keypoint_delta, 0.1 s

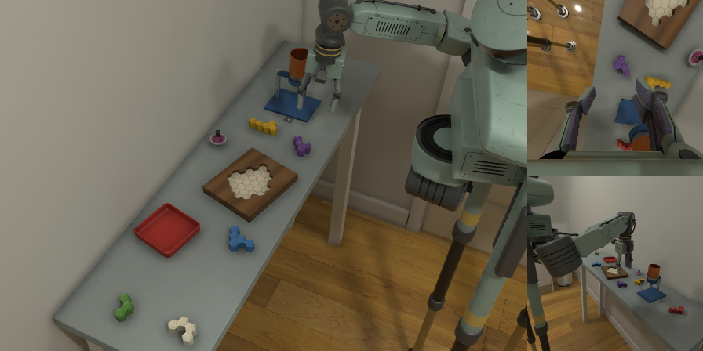R 133 949 1182, -9 100 -1, -97 -9 23, 64. Base. Camera 1091, 0 71 70, 100 0 0

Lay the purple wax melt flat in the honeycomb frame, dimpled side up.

R473538477501496518519504482 B500500500
